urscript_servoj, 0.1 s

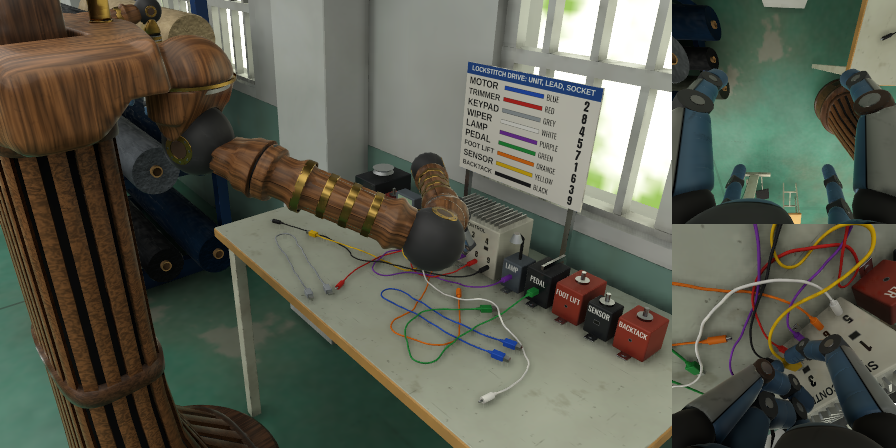R joints 62 72 -99 108 49 -72 56, 742 -326 885, 43 -4 -90, 90 -6 43, 0, tips 0 33 125, 14 0 167, -1 -29 69, -14 0 167. L joints 107 95 -76 115 100 -100 142, 399 650 1162, 0 0 -100, 67 -74 0, 195, tips 0 110 179, 110 0 179, 0 -110 179, -110 0 179. Torso joints 342. Base. Camera -351 -1149 1640, 57 69 -45, 77 -64 -2
servoj([1.0851, 1.2586, -1.7312, 1.8887, 0.8547, -1.2626, 0.9752]) # right
rq_move(255) # right
set_thumb([0.000, 0.033, 0.125]) # right
set_index([0.014, 0.000, 0.167]) # right
set_middle([-0.001, -0.029, 0.069]) # right
set_ring([-0.014, 0.000, 0.167]) # right
servoj([1.8660, 1.6523, -1.3332, 2.0109, 1.7509, -1.7448, 2.4777]) # left
rq_move(0) # left
set_thumb([0.000, 0.110, 0.179]) # left
set_index([0.110, 0.000, 0.179]) # left
set_middle([0.000, -0.110, 0.179]) # left
set_ring([-0.110, 0.000, 0.179]) # left
set_torso([0.342])
set_base([0.000, 0.000, 0.0000])

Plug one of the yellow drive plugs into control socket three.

servoj([1.0795, 1.2534, -1.7269, 1.8734, 0.8481, -1.2503, 0.9694]) # right
set_thumb([0.000, 0.033, 0.123]) # right
set_index([-0.001, 0.000, 0.156]) # right
set_middle([0.001, -0.026, 0.059]) # right
set_ring([0.001, 0.000, 0.156]) # right
set_base([0.000, 0.000, 0.0001])
